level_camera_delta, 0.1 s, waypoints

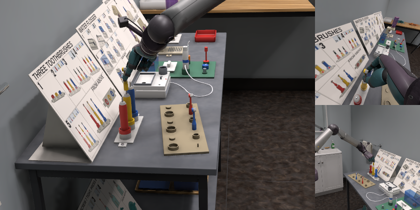R -122 533 1464, -51 86 1, 2 0 100, 0, tips 15 35 124, 16 55 126, 6 45 63, -10 42 56, -22 41 51. Base. Camera 718, -2 40 92, 100 5 0

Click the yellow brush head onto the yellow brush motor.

R500503500500499500500t502513496i502486495m500499500r500501499l501499500 B500500500
